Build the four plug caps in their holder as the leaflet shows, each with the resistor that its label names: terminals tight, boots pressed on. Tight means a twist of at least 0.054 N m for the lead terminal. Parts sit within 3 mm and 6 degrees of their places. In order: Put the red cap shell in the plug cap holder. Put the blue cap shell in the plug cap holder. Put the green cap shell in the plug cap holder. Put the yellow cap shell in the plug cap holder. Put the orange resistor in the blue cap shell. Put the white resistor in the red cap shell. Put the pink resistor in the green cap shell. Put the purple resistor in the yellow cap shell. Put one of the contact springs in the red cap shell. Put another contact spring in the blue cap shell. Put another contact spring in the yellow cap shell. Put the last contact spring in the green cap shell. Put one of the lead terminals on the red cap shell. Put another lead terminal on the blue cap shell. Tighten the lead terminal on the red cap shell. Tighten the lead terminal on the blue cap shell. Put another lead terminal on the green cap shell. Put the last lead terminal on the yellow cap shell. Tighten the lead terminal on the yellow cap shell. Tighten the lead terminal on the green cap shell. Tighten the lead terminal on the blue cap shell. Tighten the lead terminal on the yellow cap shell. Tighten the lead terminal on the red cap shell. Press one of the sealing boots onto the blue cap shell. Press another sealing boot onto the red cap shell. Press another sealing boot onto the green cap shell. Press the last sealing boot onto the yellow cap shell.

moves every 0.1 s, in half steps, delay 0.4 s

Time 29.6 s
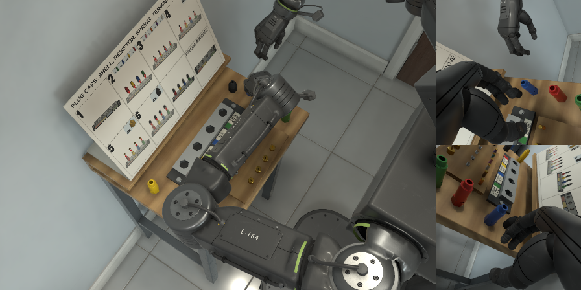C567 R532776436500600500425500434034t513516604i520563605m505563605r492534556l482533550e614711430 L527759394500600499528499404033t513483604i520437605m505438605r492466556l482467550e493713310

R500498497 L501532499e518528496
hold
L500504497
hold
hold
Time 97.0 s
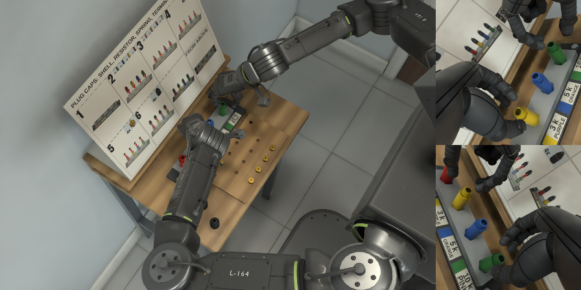C567 R504772391500600501400500505025t512520604i520558605m505558605r492534555l482533550e595719424 L488771368500600500542500409025t513480605i520442606m506442606r492466555l482467550e481710275

R576536406499492499500 L596544435499508499500
R553554434499494499500 L567562454499506499500
R532562461 L539564474
R516554482 L519552488
R509536492 L507532496
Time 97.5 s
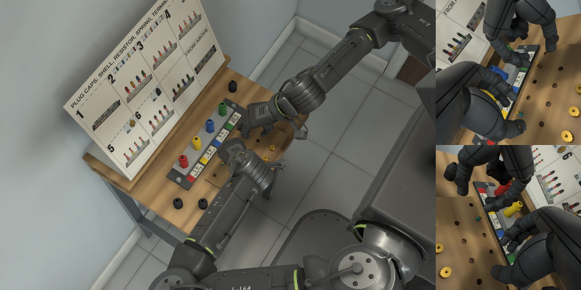C567 R523774369500600500400500498025t512520604i520558605m505558605r492534555l482533550e601725422 L512774352500600500536500407025t513480605i520442606m506442606r492466555l482467550e483716265

R503518497
hold
hold
L501500499
hold
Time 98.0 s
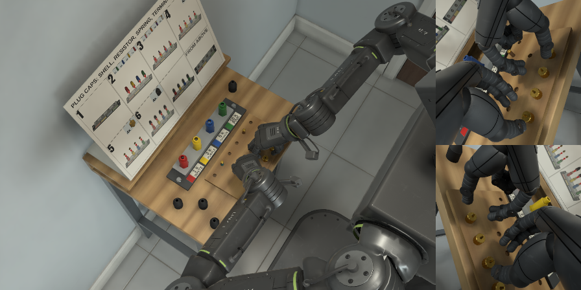C567 R527784364500600500400500497025t512520604i520558605m505558605r492534555l482533550e603730418 L517784349500600500535500406025t513480605i520442606m506442606r492466555l482467550e486722264

R501502499 L501502499
R500510500 L501512499
R500522500501498501500 L501522499
R500528500 L503528500500502503500
R501528499 L501528499
R503522500500500500500 L501524499
R503518500 L501518499500500500500
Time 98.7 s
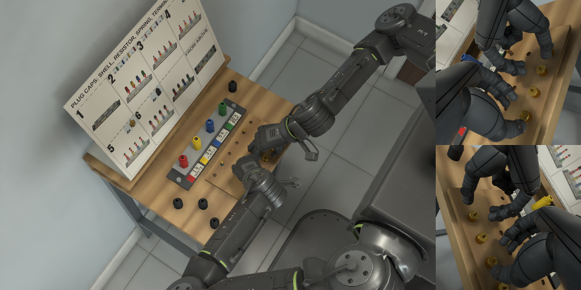C567 R526786364500600500400500497025t512520604i520558605m505558605r492534555l482533550e603731418 L517786349500600500534500406025t513480605i520442606m506442606r492466555l482467550e487723264

hold
hold
hold
hold
Rt500503500i500497500m500497500 Lt500496500i500505500m500504500
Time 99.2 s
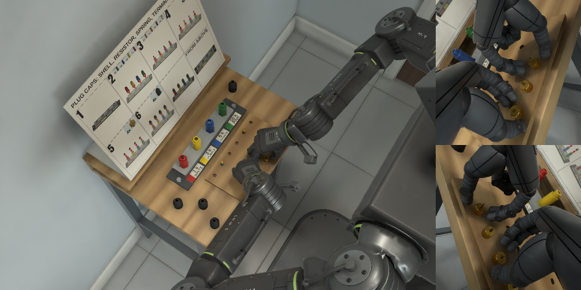C567 R526790364500600500400500496025t512520604i520558605m505558605r492534555l482533550e604733417 L517790349499600500534500406025t513480605i520442606m506442606r492466555l482467550e488725264

Rt500506500i500495500m500495500 Lt500494500i500507500m500506500
Ri500495500m500495500 Li500507500m500506500
Rt500505500i500495500m500495500 Lt500495500i500507500m500506500
Rt500504500i500495500m500495500 Lt500495500i500507500m500506500
Rt500504500i500495500m500495500 Lt500495499i500507499m500506499
Rt500499500i500494500m500495500 Lt500498499i500504499m500502499
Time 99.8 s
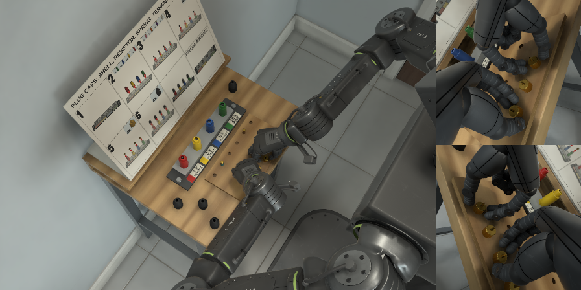C567 R526790364500600500400500496016t512525604i520554605m505554605r492534555l482533550e604733417 L517791349500600500534500406014t513475605i520448606m506447606r492466555l482467550e488725264

Ri500499500m500495500 Lt500494498i499504498m499502498r500500499l500500499
Rt501505499i500498499m500499499 Lr500500498l500500498
Rt501509498i499498499m500500499r500500498l500500499
Rm500500499l500500498 Li499503499r500500498l501499498
Rm500498499r500500497
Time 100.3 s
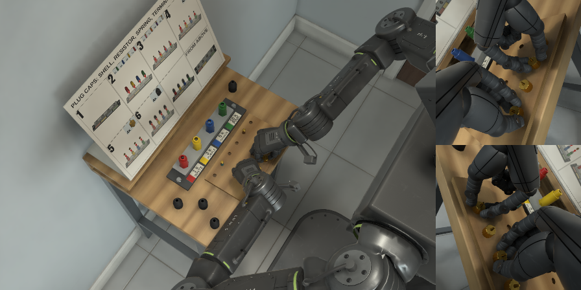C567 R526790364500600500400500496010t512525605i520548606m505547606r492534555l482533550e604733417 L517791349500600500534500406009t513474605i521453606m506451605r492466555l482467550e488725264

Ri500496499l500500498
Lt501494499r499499499l500500499
R501498499 L501498499
R501486499 L501486499
R501468499e491486511 L501468499e489482503
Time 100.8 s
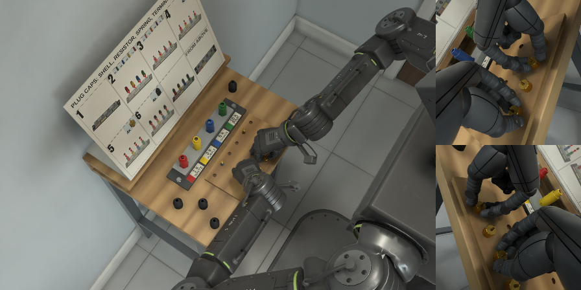C567 R527790364500600500400500496008t512528605i520549606m506548605r492534552l482533548e604733417 L517791349500600500534500406009t512473605i520452606m505451605r492466552l483466547e488725264

R501440499e487476518 L501440499e482468501
R499414499 L500414500e476458501
R490398504500496500500 L487398504e473448501
R474396514500490500500 L472396508500498500500e472442500
R446414530501480499500 L440414516500496500500e473440495
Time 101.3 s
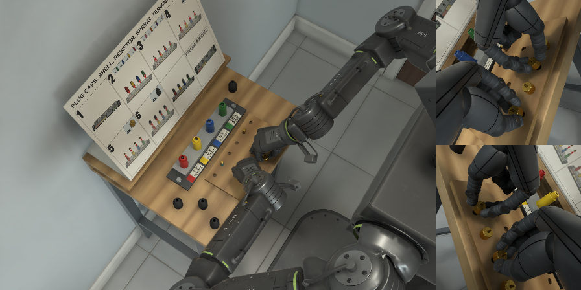C567 R527786364500600500400500496008t512528605i521549606m506548605r492534552l482533547e603731418 L517786349500600500534500406008t512473605i520452606m505451605r491466552l482466546e487723264

R420438544501470499500 L411438523500494500500e477444491
R397462558500462500500 L386464530500492500500e482450493
R386480566500458500500 L372480532500490500500e486460497
R383490569499458501500 L368492534500490500500e489466506
R387494565499460501500 L369496532500490500500
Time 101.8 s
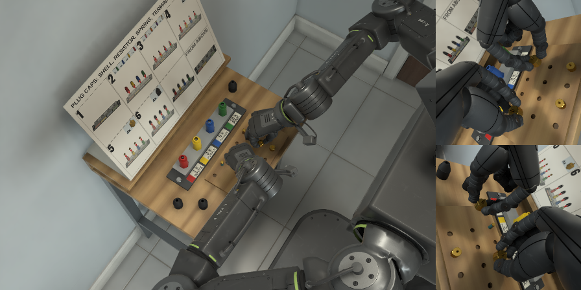C567 R519768368500600501401500486008t512528605i521549606m506548605r492534552l482533547e596720424 L508767351499600500536500407008t512473605i520452606m505451605r491466552l482466546e481711263

R407496554500468503500 L388498528501492501500
R432502539500476503500 L411500523501494501500
R463516522 L443512513501496501500
R484526510 L472522505
R497526503 L492524500501498501500
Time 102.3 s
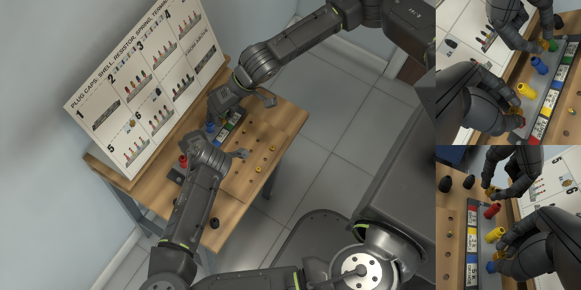C567 R495765382501600500409501458008t512528605i521549606m506548605r492534552l482533547e583711424 L481765358500600499542499409008t512473605i520452606m505451605r491466552l482466546e479704264

R501518499t501505499i498495498r499501499l500501499 L500522500
R501510499 Lt502494498i499504498m500501500r500500499
hold
hold
hold
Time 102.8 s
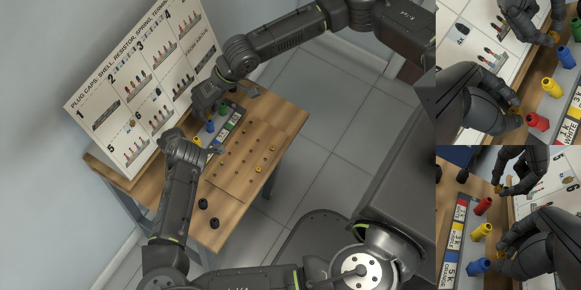C567 R490769385500600500412500453008t512528605i521549606m506548605r492534552l482533547e579712421 L474769360500600500544500410008t512473605i520452606m505451605r491466552l482466546e479706266

hold
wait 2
R504498499
L503498500
hold
hold
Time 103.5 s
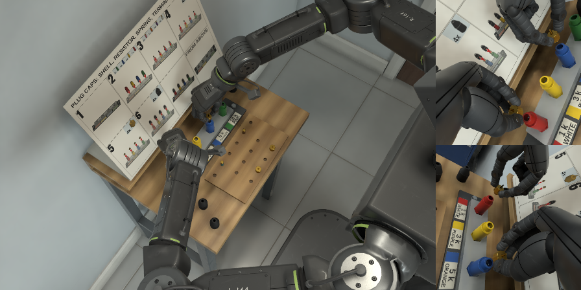C567 R490770385500600500412500453008t512527605i520549606m506548605r491535551l482534546e579712421 L474770360500600500544500410008t513472604i520452605m505451605r491466551l482466546e479706266

hold
R503508500 L503508497
R501516501 L501516496
R501518501 L501520496
R500516500 L501516499
R501512499 L501512499
R503510497 L503510500
